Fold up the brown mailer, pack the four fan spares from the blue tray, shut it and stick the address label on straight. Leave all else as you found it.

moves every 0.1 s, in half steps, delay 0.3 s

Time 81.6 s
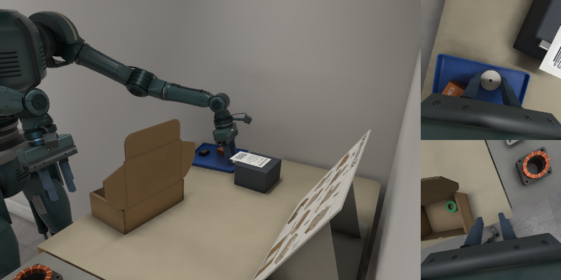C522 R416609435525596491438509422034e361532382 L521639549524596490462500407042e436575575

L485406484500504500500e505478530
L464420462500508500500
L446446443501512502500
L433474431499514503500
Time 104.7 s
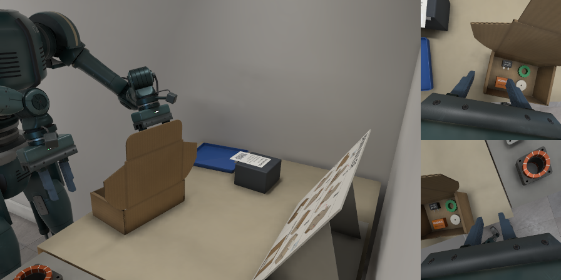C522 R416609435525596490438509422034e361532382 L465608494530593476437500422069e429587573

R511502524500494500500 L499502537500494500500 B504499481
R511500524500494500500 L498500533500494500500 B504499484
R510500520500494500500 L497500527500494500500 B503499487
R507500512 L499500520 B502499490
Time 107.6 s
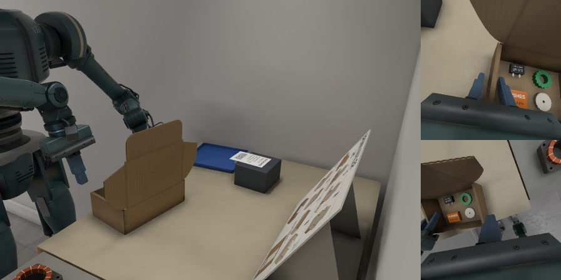C522 R423608448525597497437514424000e373532388 L468632493547579461436500423030e420597586

R515486415518498502500
R532486404520498501500
R552494418522496500500
R568502436524494502500e490510495
R572506453527494503500 L500500500
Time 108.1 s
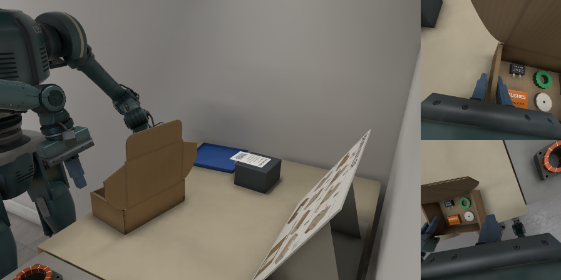C522 R425607439524597503437518424000e364532383 L468632493547579460436500423016e420597586

R566508492520496501500
R550508530510498498500
R511504547502500493500
R474500544498504488500
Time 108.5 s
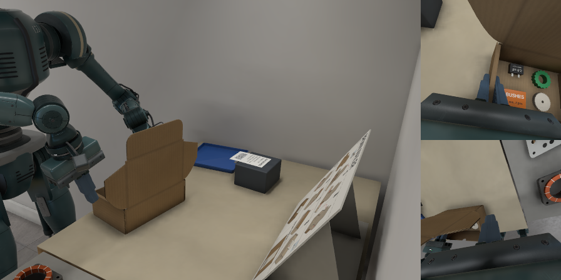C522 R440607424522595524440532427000e362536382 L468632493547579461436500423009e420596586

R458500542495508481500
R461502545493510475500
R475502546486512475500
R490500547483512477500
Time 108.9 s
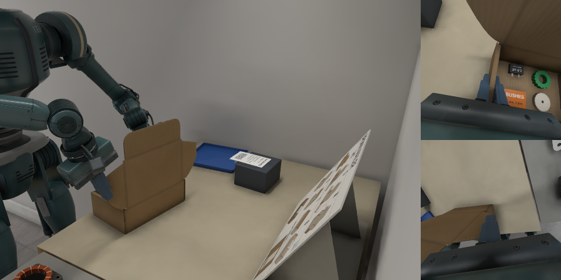C522 R441607432526593525441536428000e364536383 L468632493547579460435500424009e420596586

R504500545478512476500
R514500542474514478500e564510529
R520500537471514481500e578510541 Le500504496
R524498529468512484500
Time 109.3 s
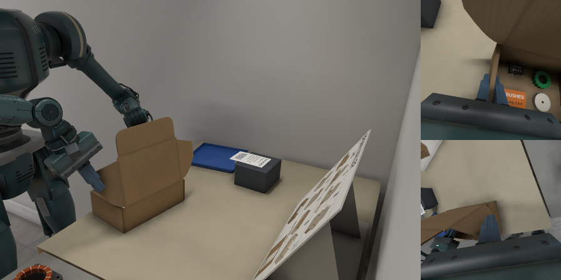C522 R436608441545588513442540429000e362536382 L468632493547579460435500424009e420596586

R524498523465510487500
R525500521464508490500
R530502518464508490500
R538502516462506491500
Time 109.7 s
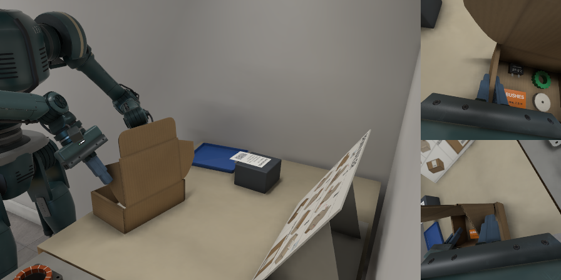C522 R439607449558581490440534427000e377539390 L468632493547579460435500424009e420597586

R549502511464504494500
R562500505466502496500
R566500492469502497500
R561500486471502498500
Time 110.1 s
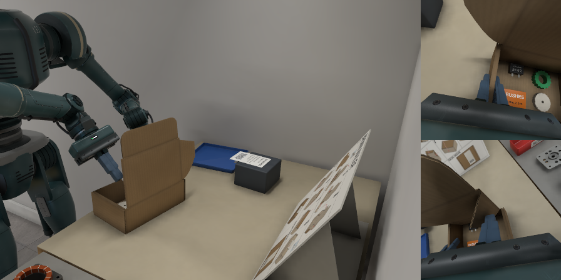C522 R445607452562570466438519424000e392540404 L468632493548579461436501423009e420597586

R538498488482500498500
R509500501496498500500
R474498527507498508500
R445498553513500517500
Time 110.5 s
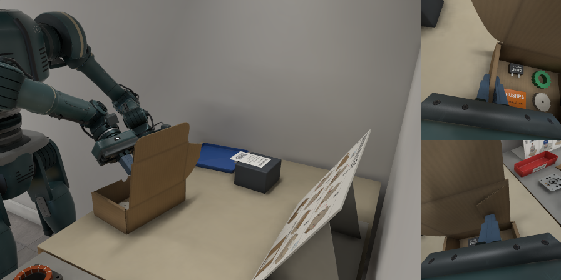C522 R458607451563559449436502423000e401541417 L468632493548579462437500422009e420597585

R433502555517500521500
R434508546523500526500
R434512529523500528500
R433516508523500528500
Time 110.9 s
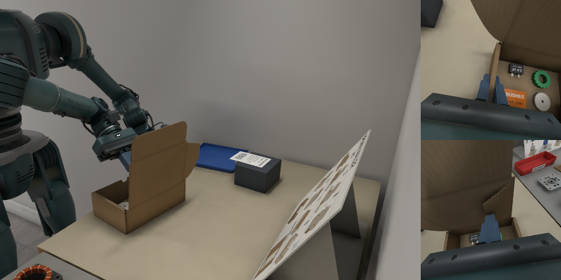C522 R454607457560563451436500423000e402541419 L468632493547579461436500423009e420597585

R440520467519500523500
R450520436513500517500
R470512449506500511500
R489504483
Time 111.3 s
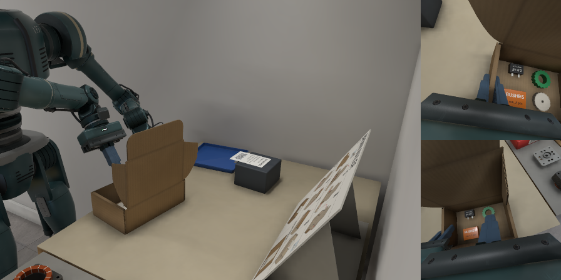C522 R440609463546581463437500423000e399542414 L468632493547579461436500423009e420597586

hold
hold
R499500498
hold
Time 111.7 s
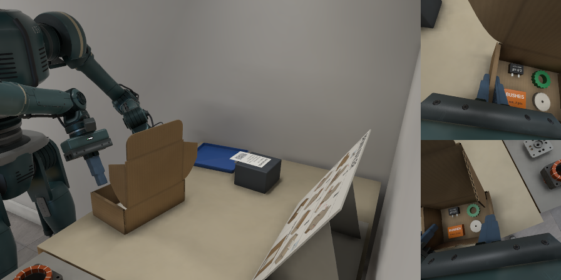C522 R433612454539586468437500422000e391541403 L468632493547579460436500423009e420597586

L500502500
hold
hold
R504508499499500498530 L500502500500500500521
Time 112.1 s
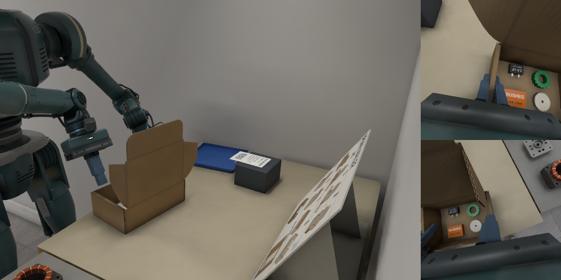C522 R433612454539586468437500423000e391541403 L468632493547579461436500423009e420597586

R505518496498500494500 L498498501
R507534495495500493500 L497466503504500505500
R510546492492500490500 L495432508508500510500
R508554493492500490500 L499420515509500518500
R507554495495500491500 L507430525509502524500
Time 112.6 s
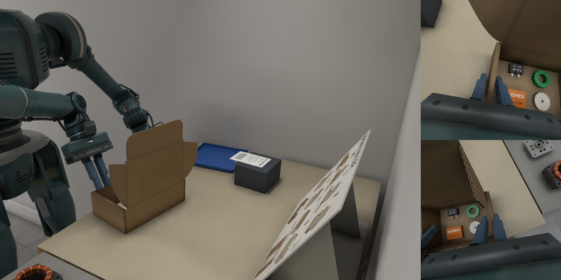C522 R434615453541585467437500423017e391543404 L468632493546579461436500423026e420597586

R505554496495500493500 L520446535509504531500
R501550497496500495500 L529460543509504535500
R500530500497500497500 L530468544507502536500
R500510500 L527470543506502534500
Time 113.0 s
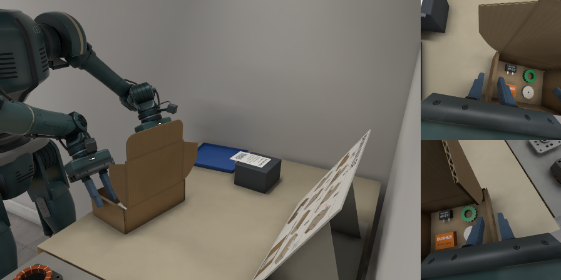C522 R436627452546580462437500423030e393550407 L469616497534588466435496424030e427591584

L516480526504502522500
hold
L500500500
hold
